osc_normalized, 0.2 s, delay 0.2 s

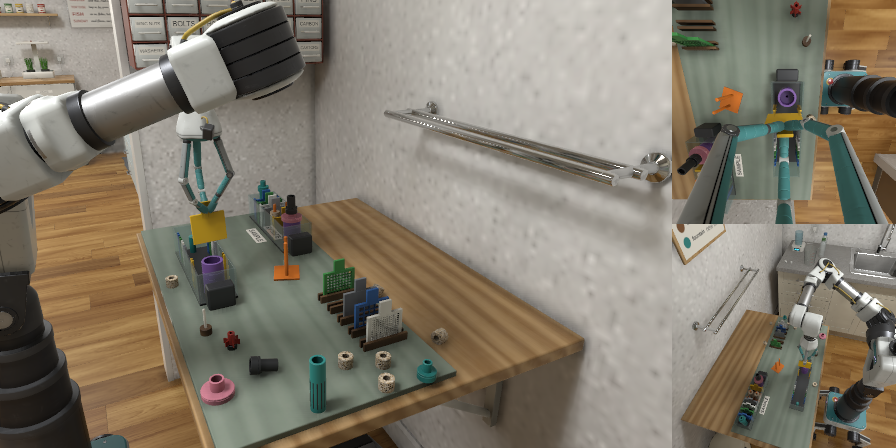R 379 9 976, 1 0 -100, -87 50 -1, 2, tips 0 -5 199, 5 3 198, -10 6 199. Base. Camera 186 -972 1332, 41 83 -38, 90 -44 0

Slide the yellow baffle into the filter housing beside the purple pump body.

[-0.002, 0.001, -0.016, 0.000, 0.000, 0.000, 1.00, 0.000, 0.000, 0.000, 0.000, 0.000, 0.000, 0.000, 0.000, 0.000, 0.000, 0.000, 0.000]
